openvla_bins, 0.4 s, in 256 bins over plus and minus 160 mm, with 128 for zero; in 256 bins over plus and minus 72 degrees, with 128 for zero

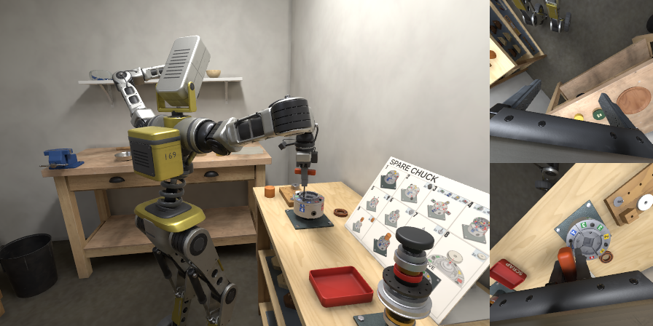R 221 70 935, 6 96 27, 32 -28 91, 15. L -317 -291 1359, 3 96 28, -78 -16 60, 110. Base. Camera 509, -3 -96 -28

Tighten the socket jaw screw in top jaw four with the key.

127 124 128 125 44 104 0 128 128 128 128 128 128 255 128 128 128
